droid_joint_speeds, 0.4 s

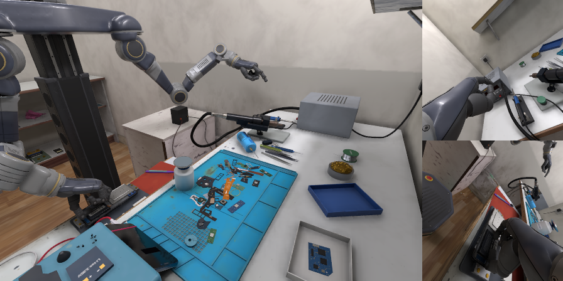R joints -62 -17 74 105 57 -90 -97, 349 -198 712, 25 3 -97, 3 100 4, 11, tips 15 28 102, 18 65 103, 6 44 72, -10 41 64, -21 39 57. L joints 73 45 -22 83 57 -76 -35, 488 566 946, 41 3 -91, -91 -5 -41, 0, tips 33 -78 94, 29 -110 121, 5 -41 64, -9 -37 58, -22 -37 54. Torso joints 506. Base. Camera 881 -358 1149, -52 73 -45, 82 57 -4

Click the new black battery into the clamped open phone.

[-0.40, -0.50, -0.04, 0.02, 0.39, 0.45, 0.26, 0.83, 0.000, 0.002, -0.003, 0.000, 0.000, 0.000, 0.000, 0.000, -0.004, 0.000, 0.000, 0.000, -0.001, 0.000, -0.002, 0.00, 0.00, 0.00, 0.00, 0.00, 0.00, 0.00, 1.00, 0.000, 0.000, 0.000, 0.000, 0.000, 0.000, 0.000, 0.000, 0.000, 0.000, 0.000, 0.000, 0.000, 0.000, 0.000, 0.001, 0.000, 0.000, 0.000]
